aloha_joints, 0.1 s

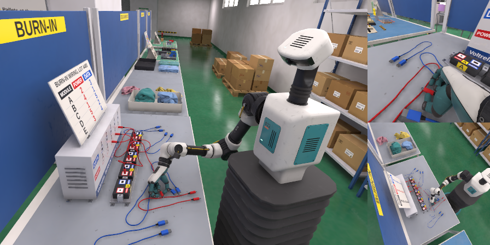R joints -1 22 108 57 -71 0, 416 -189 850, -15 52 -84, 96 29 0, 11, tips 16 29 107, 18 65 108, 6 44 74, -10 41 66, -21 39 59. Torso joints 401. Base. Camera 607 555 1619, -31 -84 -44, -95 31 8
[-0.014, 0.382, 1.888, 0.989, -1.240, 0.008, 0.11, 0.016, 0.029, 0.107, 0.018, 0.065, 0.108, 0.006, 0.044, 0.074, -0.010, 0.041, 0.066, -0.021, 0.039, 0.059, 0.401, 0.000, 0.000, 0.000]

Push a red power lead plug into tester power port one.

[-0.012, 0.418, 1.911, 1.016, -1.244, 0.036, 0.11, 0.017, 0.029, 0.107, 0.018, 0.065, 0.108, 0.006, 0.044, 0.074, -0.010, 0.041, 0.066, -0.021, 0.039, 0.059, 0.401, 0.000, 0.000, 0.000]
